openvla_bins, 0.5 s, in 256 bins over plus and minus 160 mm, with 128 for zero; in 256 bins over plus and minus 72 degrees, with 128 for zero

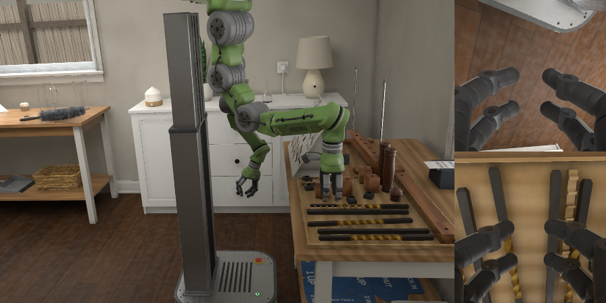R 323 134 1273, 6 92 38, 9 -38 92, 27, tips 18 -22 146, 18 21 146, -18 21 146, -18 -21 146. L 87 212 2074, -31 90 31, -92 -20 -32, 20, tips 18 18 146, 18 -18 146, -18 -18 146, -18 18 146. Base. Camera 1402, -5 -95 -31

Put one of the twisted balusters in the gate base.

128 130 126 128 128 128 55 128 128 128 128 128 128 128 128 128 128 128 128 128 128 127 128 128 128 41 128 128 128 128 128 128 128 128 128 128 128 128 128 129 128
